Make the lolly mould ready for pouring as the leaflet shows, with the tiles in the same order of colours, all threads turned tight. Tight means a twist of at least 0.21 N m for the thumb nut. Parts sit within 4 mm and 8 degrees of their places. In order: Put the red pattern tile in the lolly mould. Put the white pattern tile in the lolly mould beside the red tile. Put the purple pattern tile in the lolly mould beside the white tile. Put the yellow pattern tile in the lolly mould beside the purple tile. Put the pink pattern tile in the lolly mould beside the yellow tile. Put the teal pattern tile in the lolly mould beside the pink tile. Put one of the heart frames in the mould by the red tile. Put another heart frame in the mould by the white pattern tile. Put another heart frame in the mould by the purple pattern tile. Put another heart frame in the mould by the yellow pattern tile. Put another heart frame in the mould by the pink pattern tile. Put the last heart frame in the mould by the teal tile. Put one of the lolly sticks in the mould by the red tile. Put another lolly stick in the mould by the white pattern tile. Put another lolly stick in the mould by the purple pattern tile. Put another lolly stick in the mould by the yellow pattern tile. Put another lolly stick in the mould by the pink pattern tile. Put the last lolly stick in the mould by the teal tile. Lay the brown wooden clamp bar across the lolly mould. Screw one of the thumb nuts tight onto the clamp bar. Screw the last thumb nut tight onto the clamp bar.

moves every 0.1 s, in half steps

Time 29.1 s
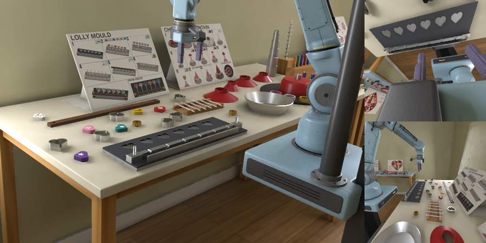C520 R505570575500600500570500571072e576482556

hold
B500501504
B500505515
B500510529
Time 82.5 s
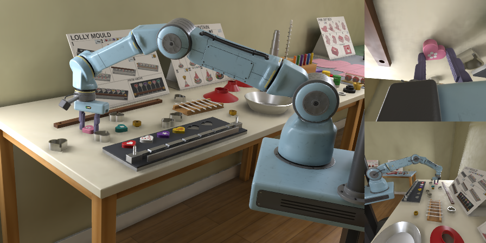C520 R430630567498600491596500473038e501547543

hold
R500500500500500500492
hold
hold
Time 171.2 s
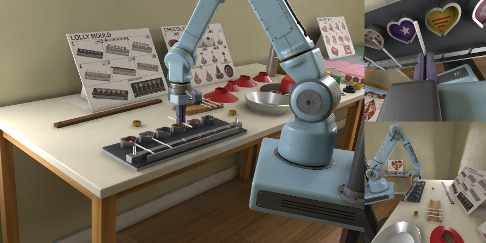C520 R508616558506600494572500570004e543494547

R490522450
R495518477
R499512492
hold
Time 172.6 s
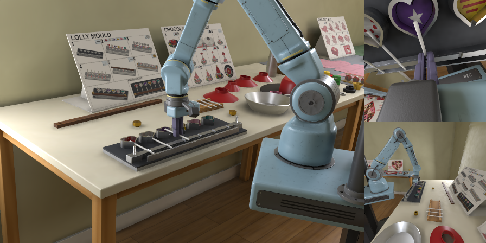C520 R506622548507600493571500570003e536497545

R500508500
R500508500
R500508500
R500506500
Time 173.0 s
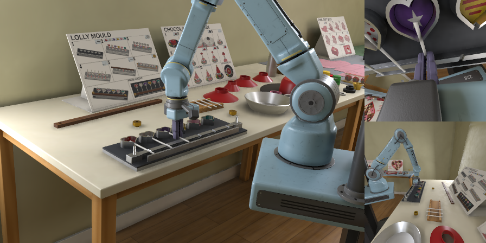C520 R506624549507600493571500570003e535499545

hold
hold
R500500500500500500506
hold
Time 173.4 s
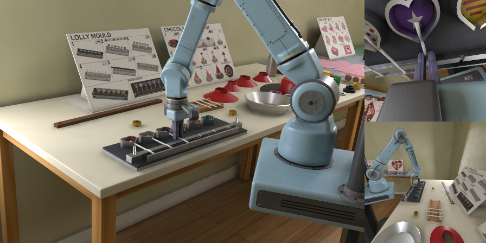C520 R506625548507600493571500570006e535499545

hold
hold
hold
hold
R498496498
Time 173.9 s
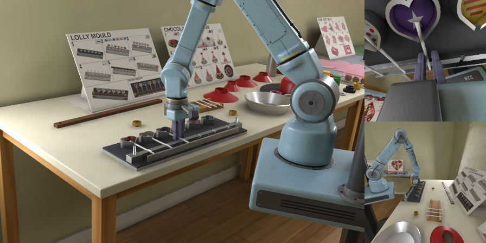C520 R506625548507600493571500570012e535499545

R496490498
R496478498
R500468504
R510468537
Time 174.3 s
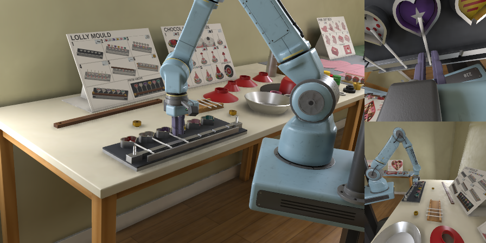C520 R506621548507600493571500570012e538496544

R517474575500502500503
R526484604500502500503
R529492614
R530496620500502500500
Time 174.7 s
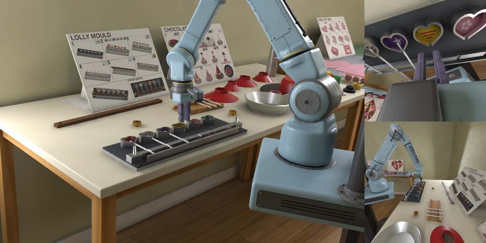C520 R510616569507600493572500569015e545495554

R530500618e534516568
R532500621500502500500
R530500620
R530500622502502500500
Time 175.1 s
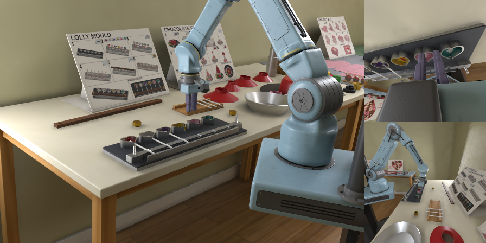C520 R517616596507600493573500569015e552499569

R530500620
R530500618500502500500
R530502620
R530504622
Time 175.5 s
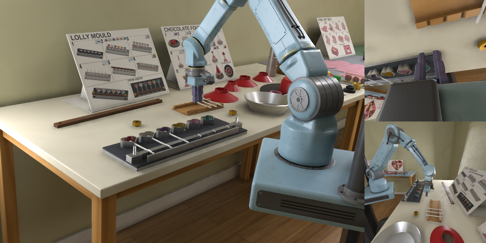C520 R523616622507600493574500568015e557507582

R529508616502502500500
R527514600
R521518581
R512520550
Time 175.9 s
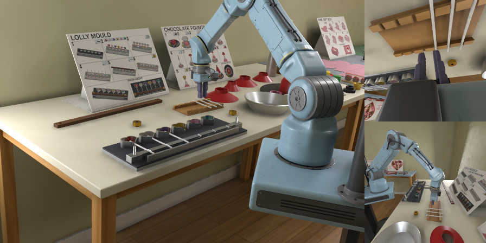C520 R529619645507600493574499567015e559518593

R505520525
R501514508
hold
hold
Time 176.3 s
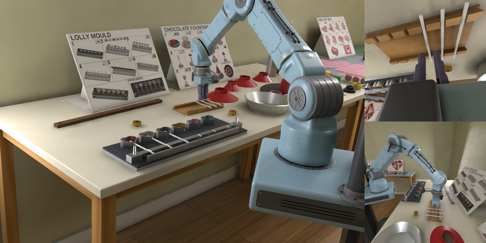C520 R529622648507600494574499567015e559521596

hold
hold
R500514500500502502500
R502530500
R504530500
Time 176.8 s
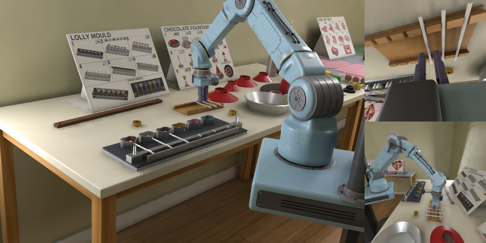C520 R530625648506600493575500566015e559523597

R504522500
R504510502
R504504504
hold
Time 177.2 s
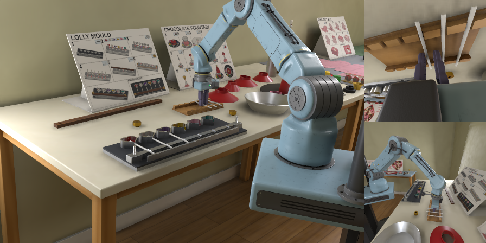C520 R530628648506600493575500566015e559524598

hold
R500500500500500500491
hold
hold
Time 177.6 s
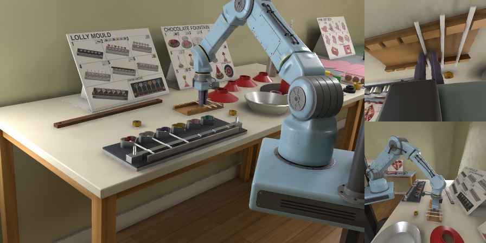C520 R530628649506600493575500566004e559524598

hold
R500500500500500500497
hold
hold
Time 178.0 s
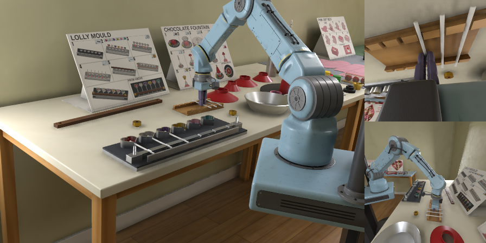C520 R530628649506600493575500566004e559524598

hold
R500482500
R498464496
R497450475
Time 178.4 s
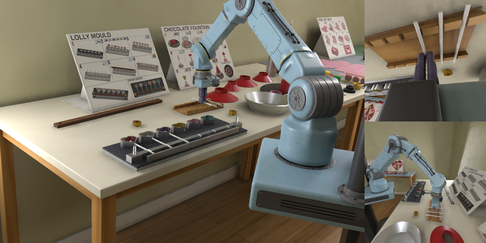C520 R530624648506600494575500566004e560522596

R494448451
R487456422500498500500
R483474401e500442450
R482488393498498500500
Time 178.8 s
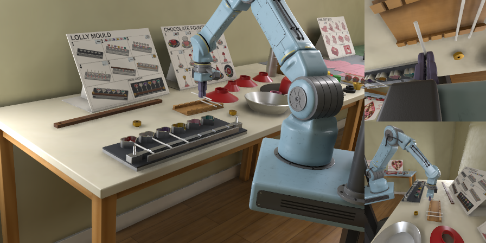C520 R528615635506600494574500567003e560509586

R485494389
R483498389500498500500
R483500391500496500500
R483500391
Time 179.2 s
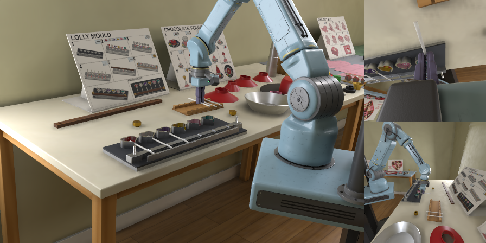C520 R525614608506600494573500568003e558500574

R483500389
R485500391500498500500
R485502391500496500500
R483504389
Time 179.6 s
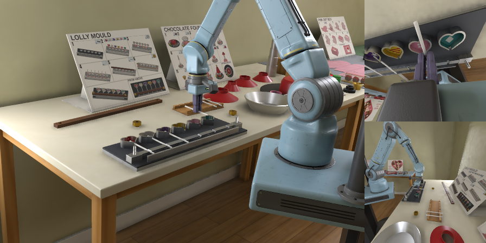C520 R521615584506600494572500570003e554494562

R484506397498498500500
R487514408
R488518428
R493520455
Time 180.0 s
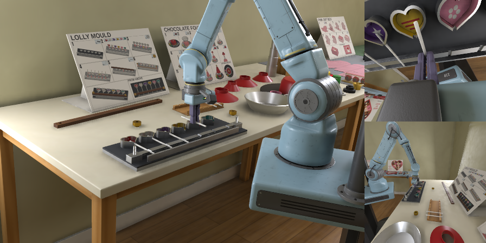C520 R519617565506600493571501570003e548493553

R497518477
R499512494
hold
hold
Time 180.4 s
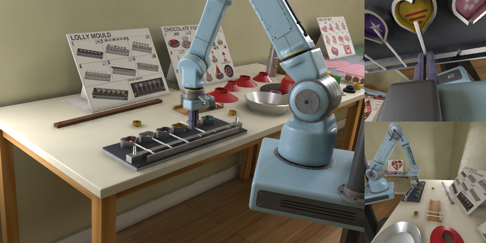C520 R518620561506600493571501570003e546494552

R500500500
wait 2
R500502500
R500506500500498498500
R500510500
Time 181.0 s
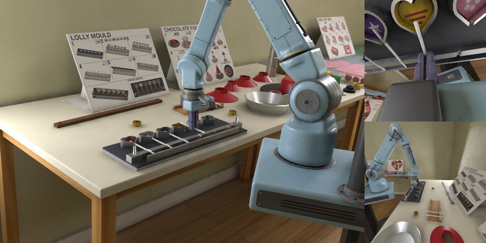C520 R518621561507600493571500571003e545494553

R498510500
R500508500
R500508500502500500500
R500508500
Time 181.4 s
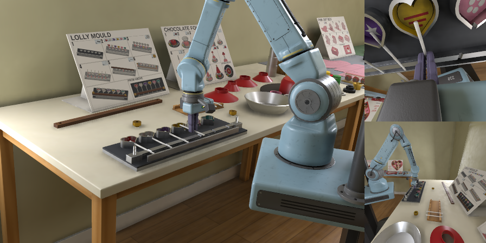C520 R518623561506600494571500571004e543496553

R500508500
R500508500
R500508500
R500506500
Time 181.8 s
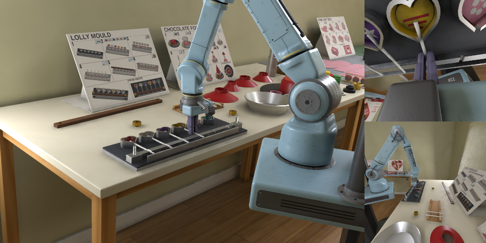C520 R518624561507600494571500571003e542497553

hold
hold
R500500500500500500506
hold
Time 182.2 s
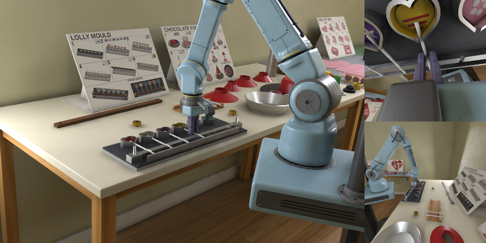C520 R518625561506600494571500571008e541497553

hold
hold
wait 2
R498496498
R496490496
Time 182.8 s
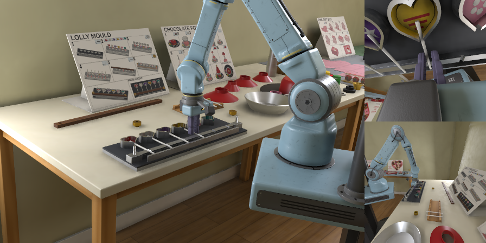C520 R518624560506600494571500571012e542497553

R496478498
R499470506
R508468535
R514474566498502500503
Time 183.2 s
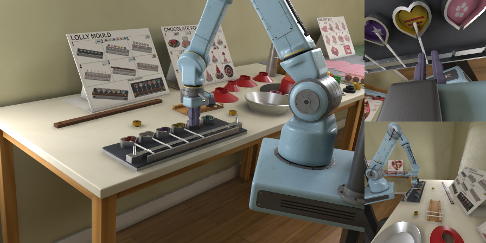C520 R519618565506600494571500571012e547493552

R519484593498502500503
R522492607
R523498611500502500500e531516560
R523500611e529520560
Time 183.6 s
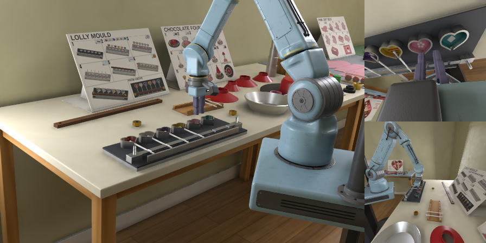C520 R523616589506600493572500570015e554495564

R523500613502502500500e526524555
R521500611502502500500
R521500613
R523500611500502500500
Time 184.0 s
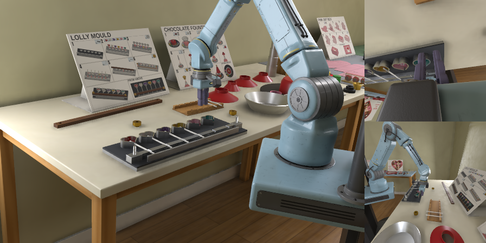C520 R528616614506600494572500569015e559501576

R523500611
R523502611500502500500
R521504611
R521508609502502500500
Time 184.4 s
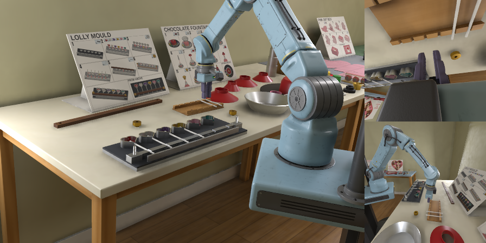C520 R532616639506600493573500568015e562510588

R519514595502502500500
R515520574
R509522545
R503520523
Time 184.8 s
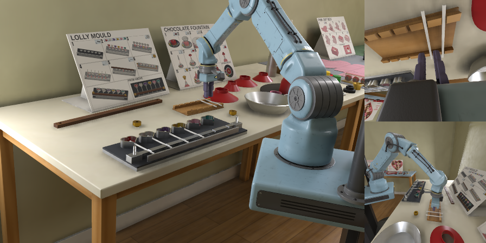C520 R535621652506600493574500567015e563521597

R501510508
hold
hold
hold
hold
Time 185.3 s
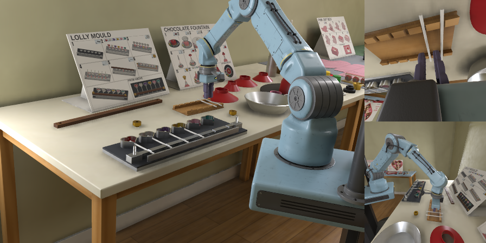C520 R535621653506600494574500567015e563522598

R500516498500502500500
R502532498
R502532500
R504522502
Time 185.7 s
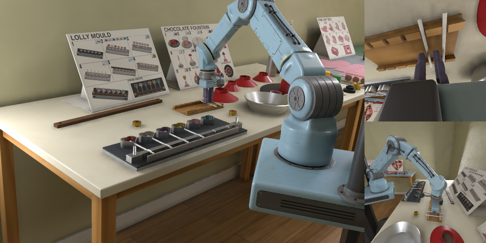C520 R535627653506600494574500567015e562525599

R504512504
R504504504
hold
hold
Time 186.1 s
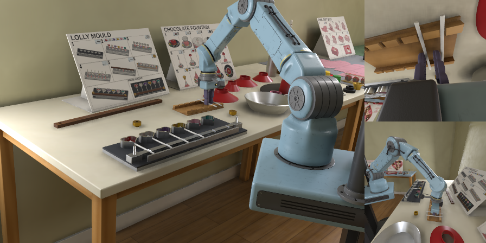C520 R536628654506600494574500567015e562526600

R500500500500500500491
hold
hold
hold
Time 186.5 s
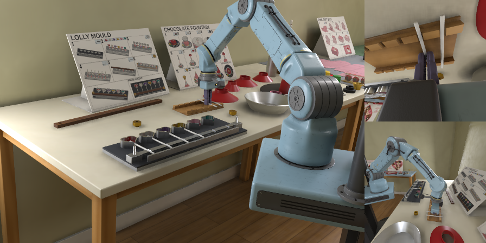C520 R536628654506600494574500567004e563526600

R500500500500500500497
hold
hold
hold
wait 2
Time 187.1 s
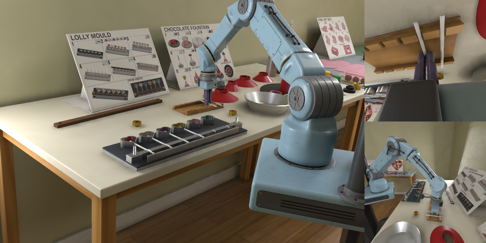C520 R536628654506600494574500567003e563526600

R500482500
R498464496
R497450473
R496446447
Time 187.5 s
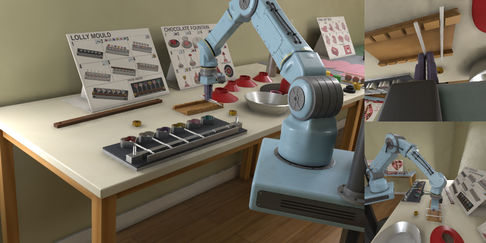C520 R536621651506600494574500567003e563520597

R494458417
R492476394e504432446
R489488384500498500500
R491494384
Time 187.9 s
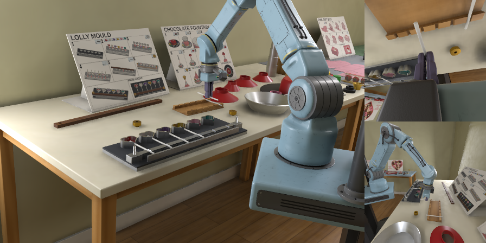C520 R535615633506600494574500567003e564506585

R490498380498498500500
R492500382498498500500
R491500386
R490500382500498500500
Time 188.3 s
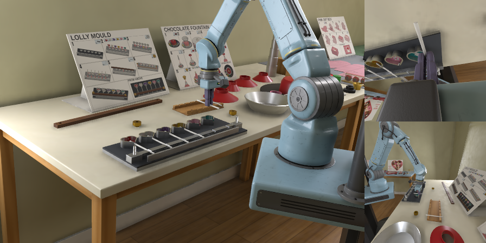C520 R533615604506600494573500568003e561496572

R491504384
R493508390
R493514405498498500500
R493518423
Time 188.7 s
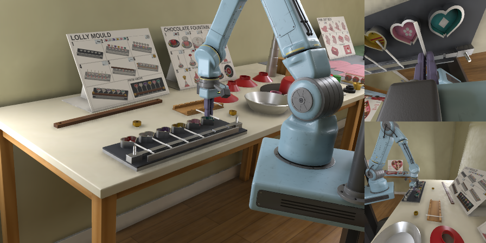C520 R531616582506600494573500569003e557492561

R496520451
R499518476
R499512492
hold
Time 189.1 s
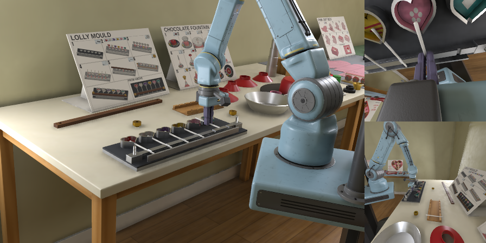C520 R531620573506600494572500569003e553493560

R500500500
hold
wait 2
R500502502
R500508502
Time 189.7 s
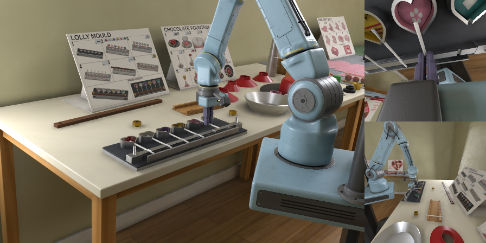C520 R531620573506600494572500569003e553493560

R500510502
R500508500
R500508500
R500508500
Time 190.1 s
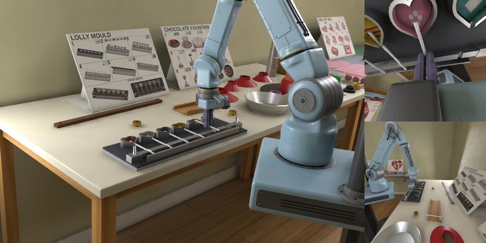C520 R531622573506600493572500569003e551494561

R500508500
R500508500
R500508500
R500508500
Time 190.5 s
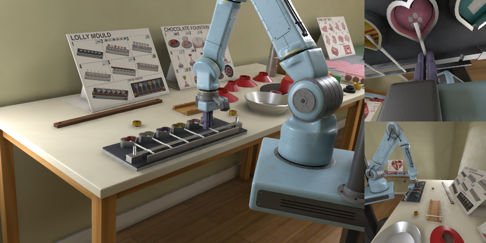C520 R531624573506600494572500569003e550496562

R500506500
hold
hold
R500500500500498500506
hold
